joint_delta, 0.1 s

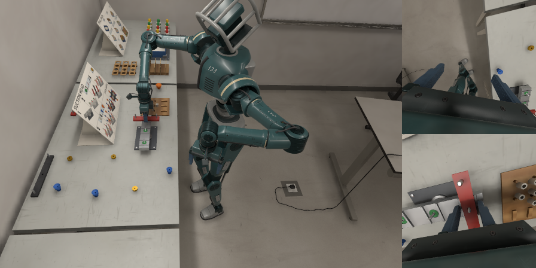R joints 88 34 -114 105 -99 67 -91, 416 -128 931, 1 0 -100, -26 -96 0, 40. L joints 65 106 -64 134 -84 86 -101, 262 402 1090, 0 0 -100, 77 -64 0, 110. Torso joints 502. Base. Camera 556 998 1970, -28 -63 -72, -94 33 7

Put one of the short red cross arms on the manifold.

R505502503505505505500500
